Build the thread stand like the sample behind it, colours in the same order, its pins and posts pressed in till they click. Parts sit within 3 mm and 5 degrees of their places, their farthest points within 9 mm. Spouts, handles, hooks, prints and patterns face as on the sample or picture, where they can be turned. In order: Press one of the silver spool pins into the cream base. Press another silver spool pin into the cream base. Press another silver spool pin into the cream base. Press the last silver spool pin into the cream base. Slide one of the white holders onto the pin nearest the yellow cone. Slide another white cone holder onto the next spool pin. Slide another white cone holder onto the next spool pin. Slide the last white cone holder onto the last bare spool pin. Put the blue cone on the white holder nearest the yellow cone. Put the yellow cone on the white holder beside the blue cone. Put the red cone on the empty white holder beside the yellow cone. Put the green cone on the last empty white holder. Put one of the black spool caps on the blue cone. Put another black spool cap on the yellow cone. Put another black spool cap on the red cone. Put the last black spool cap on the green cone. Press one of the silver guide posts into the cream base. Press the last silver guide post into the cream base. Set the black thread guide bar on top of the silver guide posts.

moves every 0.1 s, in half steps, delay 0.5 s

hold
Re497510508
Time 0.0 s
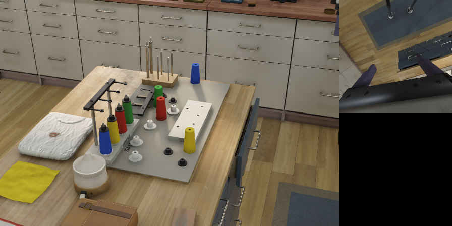C532 R645644620500600501455500411110e732609621

Re491526518
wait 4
B504498501
B512495503
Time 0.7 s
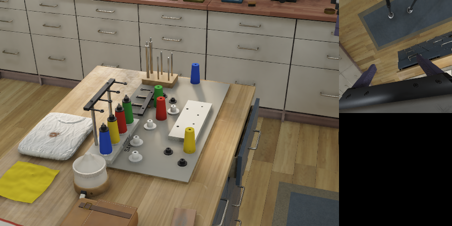C532 R645644620500600500455500410110e732612622

B523490506
B533485508
B543481510
B550478512
B556475514
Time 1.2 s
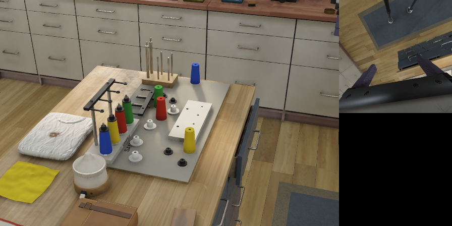C532 R645644621500600501455500410110e731613623

B560473515
B563473515
B564473515
B562473515
